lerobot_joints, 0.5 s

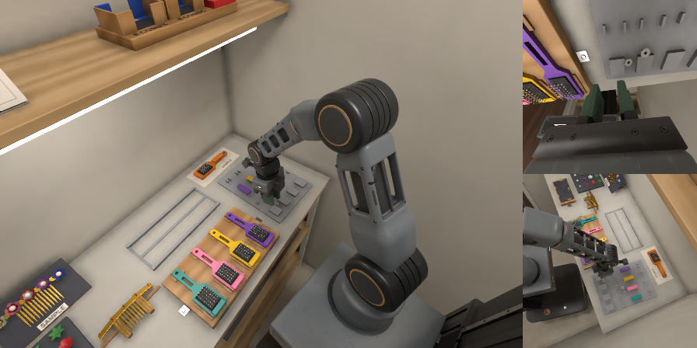R joints 10 26 116 -3 48 -17, 424 -73 96, -18 -1 -98, 16 -99 -2, 25. Torso joints 493. Base. Camera 89 321 759, 47 -49 -73, -71 -70 1
{"j1.pos": 10.2, "j2.pos": 25.7, "j3.pos": 116.3, "j4.pos": -3.3, "j5.pos": 48.2, "j6.pos": -17.2, "grip.pos": 26, "t1.pos": 492.8, "forward.pos": 0.0, "left.pos": 0.0, "turn_left.pos": 0.0}

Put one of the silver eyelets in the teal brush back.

{"j1.pos": 16.7, "j2.pos": 36.1, "j3.pos": 104.4, "j4.pos": -6.3, "j5.pos": 51.2, "j6.pos": -21.7, "grip.pos": 26, "t1.pos": 492.8, "forward.pos": 0.0, "left.pos": 0.0, "turn_left.pos": 0.0}
